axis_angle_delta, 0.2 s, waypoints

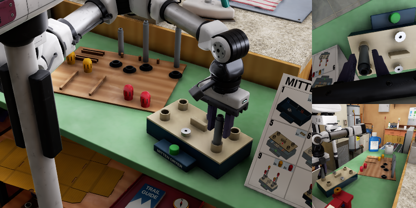R 468 -400 125, -1 0 -100, 28 96 0, 35. Base. Camera -363 -627 768, 75 36 -56, 45 -90 2

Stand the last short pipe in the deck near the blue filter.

position: 1.3 1.8 6.0; rotation: -0.06 -0.65 -0.76 0.5
base: -0.1 0.0 0.0
